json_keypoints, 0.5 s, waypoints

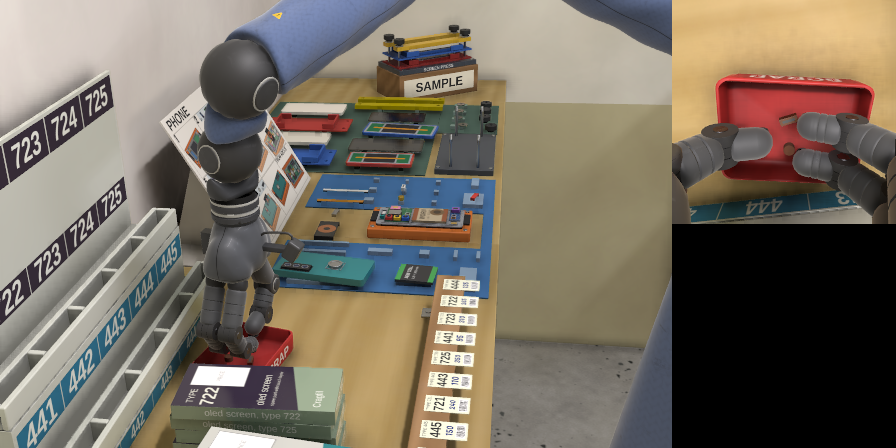R 669 150 34, 0 0 -100, -38 92 0, 16, tips 0 -20 159, 15 19 160, -15 18 160. Camera -144 774 657, 65 -64 -41, -71 -70 -4
{"arm": {"points": [669.0, 150.8, 153.6, 676.3, 133.7, 33.7, 662.5, 167.1, 33.5], "thumb": [0.0, -20.2, 158.9], "index": [15.2, 18.8, 160.4], "middle": [-15.2, 18.0, 160.0]}}

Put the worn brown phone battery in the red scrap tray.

{"arm": {"points": [683.1, 72.5, 190.8, 697.6, 42.1, 70.8, 670.0, 102.9, 70.7], "thumb": [0.0, -35.9, 159.9], "index": [15.2, 33.4, 160.3], "middle": [-15.2, 33.8, 160.1]}}
